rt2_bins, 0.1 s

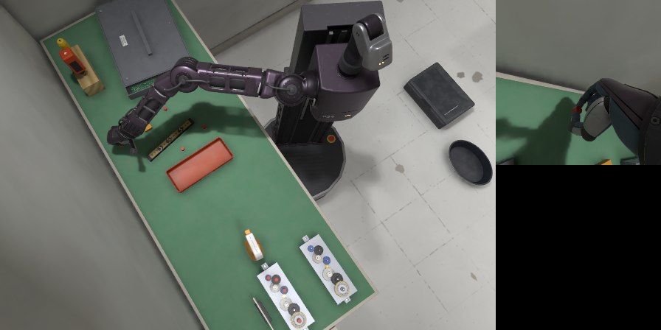R 107 -765 908, 0 0 -100, -8 -100 0, 3, tips 15 27 90, 15 49 92, 6 37 56, -8 35 50, -18 34 45. Base. Camera 558 -317 2234, -25 1 -97, 6 100 0

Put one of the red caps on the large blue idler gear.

0 128 128 134 128 128 128 254 128 128 128 128 128 128 128 128 128 128 128 128 128 128 128 128 128 128
